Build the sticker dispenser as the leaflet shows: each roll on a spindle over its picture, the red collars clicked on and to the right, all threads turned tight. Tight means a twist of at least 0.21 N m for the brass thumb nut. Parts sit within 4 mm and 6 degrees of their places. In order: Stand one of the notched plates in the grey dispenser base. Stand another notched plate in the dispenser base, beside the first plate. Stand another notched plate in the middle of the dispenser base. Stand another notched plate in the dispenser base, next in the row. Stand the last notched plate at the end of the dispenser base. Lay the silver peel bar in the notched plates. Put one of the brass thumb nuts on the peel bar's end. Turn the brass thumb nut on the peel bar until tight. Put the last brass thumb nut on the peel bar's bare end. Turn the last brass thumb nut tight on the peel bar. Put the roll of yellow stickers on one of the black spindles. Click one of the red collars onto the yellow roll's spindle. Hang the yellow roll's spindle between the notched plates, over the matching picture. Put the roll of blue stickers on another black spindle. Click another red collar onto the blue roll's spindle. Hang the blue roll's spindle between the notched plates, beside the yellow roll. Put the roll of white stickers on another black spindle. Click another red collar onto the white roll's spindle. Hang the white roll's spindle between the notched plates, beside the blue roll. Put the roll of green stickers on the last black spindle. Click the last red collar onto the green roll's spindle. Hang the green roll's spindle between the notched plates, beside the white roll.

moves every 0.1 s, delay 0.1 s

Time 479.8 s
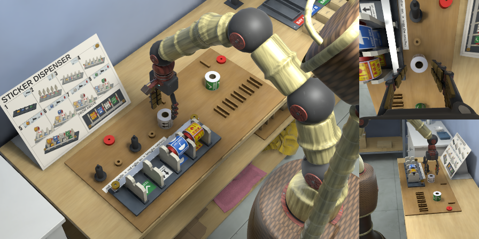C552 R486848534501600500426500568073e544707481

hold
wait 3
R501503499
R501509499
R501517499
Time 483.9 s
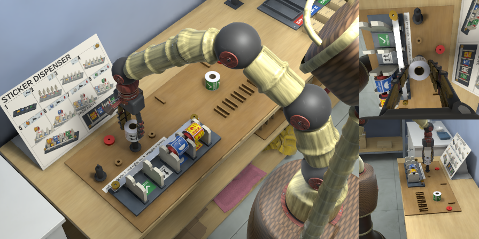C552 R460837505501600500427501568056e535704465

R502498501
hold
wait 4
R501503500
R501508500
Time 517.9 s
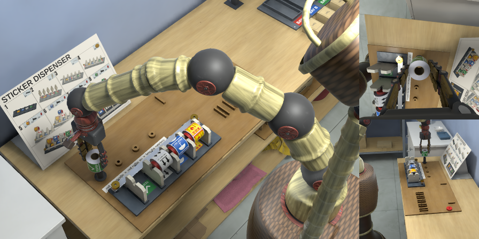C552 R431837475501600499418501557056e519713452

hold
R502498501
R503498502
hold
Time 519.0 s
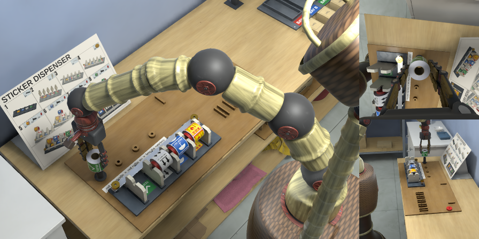C552 R432837475501600499418501557056e519713452

R503511501
R502512501500500501500
R501515500
R502517500
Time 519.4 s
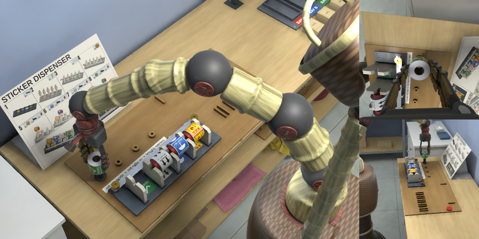C552 R432842475501600499418501557056e518715453

R502520500
R502521500
R501518500
R501511500
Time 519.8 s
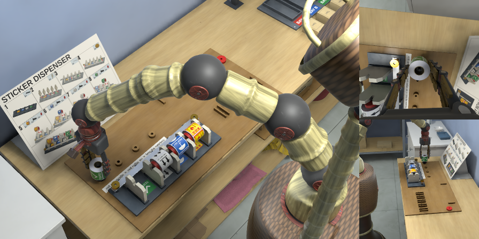C552 R432851475501600499418501557056e515719454

R501504500
R502500500
hold
hold
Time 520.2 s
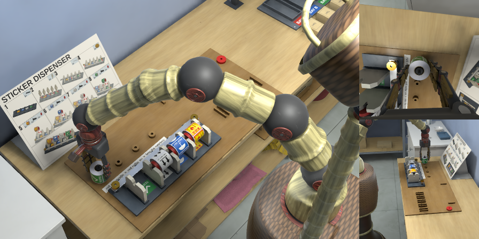C552 R432855475500600499418501557056e514721454

R501498500500500500514
hold
hold
hold
hold
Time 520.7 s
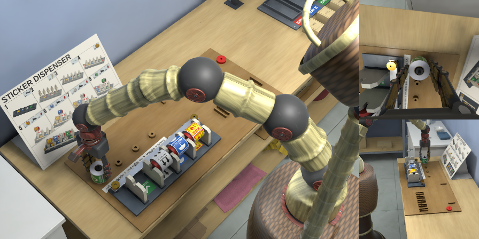C552 R432855475501600500418501557061e514721454

hold
hold
hold
R502492500
R502483501
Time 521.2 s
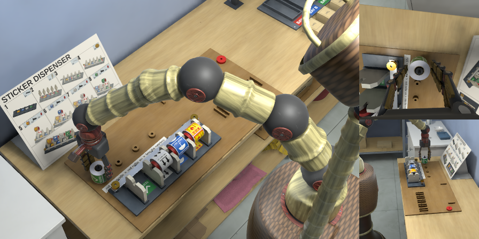C552 R432855475501600500418501557070e514721454

R505470505
R510463511500500500484
R520469524
R529483536
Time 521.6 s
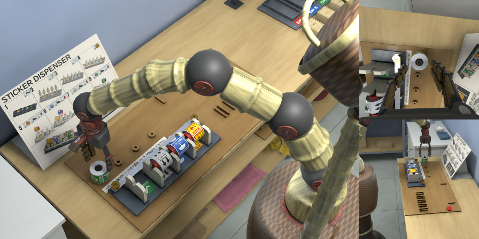C552 R434843478500600500418500557070e518715454

R535494543
R535498545
R535499544
R536498543
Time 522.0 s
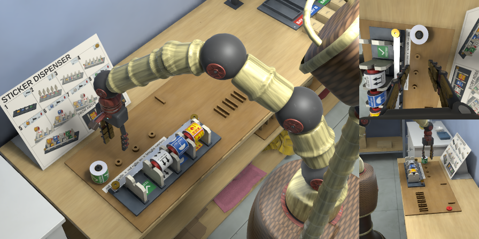C552 R448841496500600499418501557054e527710461

R536497543
R536498544
R535499544
R535499544501500499500
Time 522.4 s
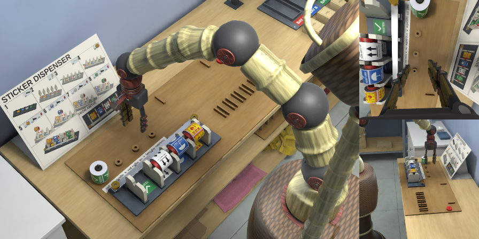C552 R463840515500600499418501557054e534707470

R536499544
R536498544
R536498543
R536498543
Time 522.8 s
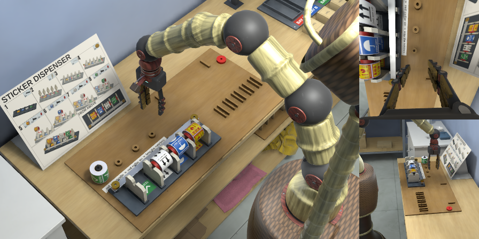C552 R477840533500600499418501557054e541707478

R535499544
R535499544
R535499544
R535498543
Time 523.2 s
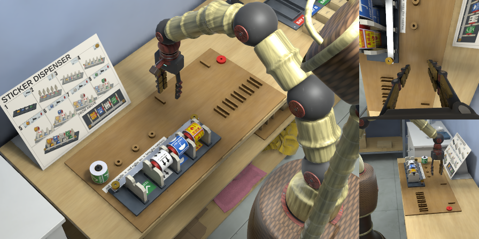C552 R492841552500600499418501557054e547708487

R535498543
R535498543
R535498543
R535498542
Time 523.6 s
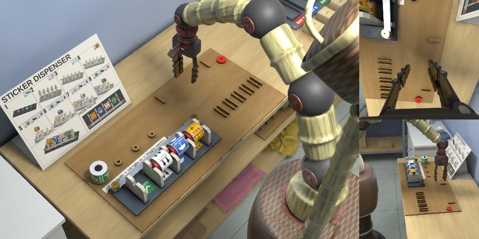C552 R507840571500600499418501557054e554711497

R535498542
R534498542
R534498543
R534498542
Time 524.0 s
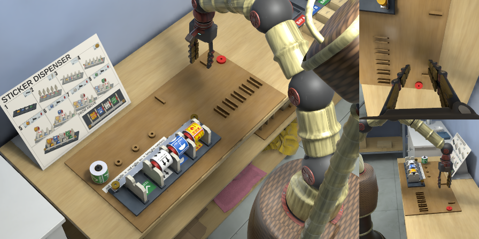C552 R521841589500600498418501557054e560716507

R534498542
R533501540
R530510535
R524519529
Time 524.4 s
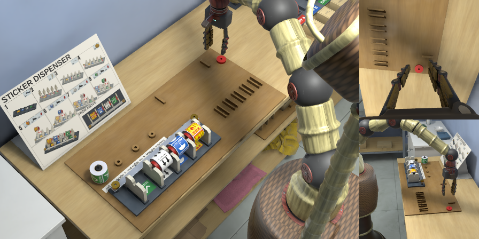C552 R535841608500600498418501557054e567724517

R515528518
R507532508
R502527501
R500517498502500500500
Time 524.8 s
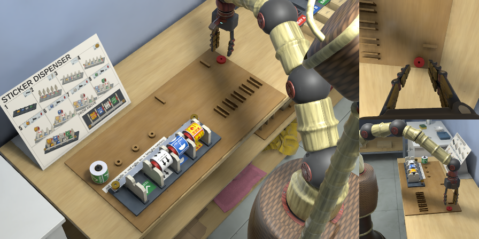C552 R541854615500600498418501557054e569735525

R499506498
R500501498
hold
hold
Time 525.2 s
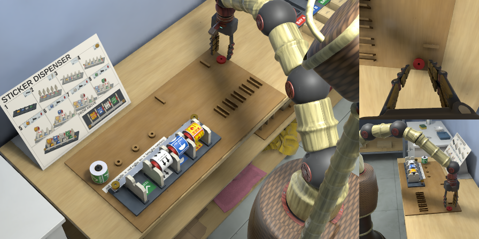C552 R541858615500600500418500557054e569737526

hold
hold
R500498497
R499497496
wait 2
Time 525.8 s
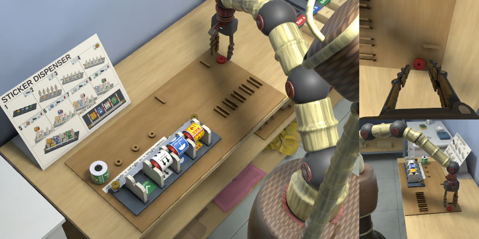C552 R541858614500600500418500557054e569737526

hold
hold
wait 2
R500504498
R500510498500500500475
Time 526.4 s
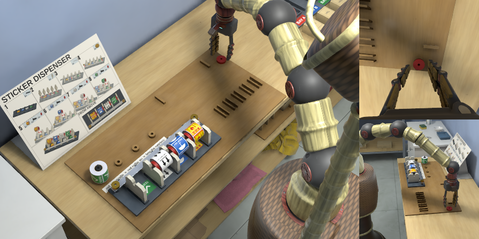C552 R541858614500600500418500557054e568737526

R501513498
R501511499
R501506498
R500501498
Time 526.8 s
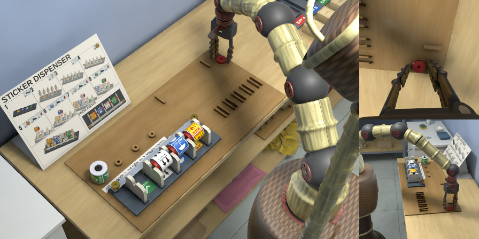C552 R541863614500600499418501557054e568740527

hold
hold
hold
hold
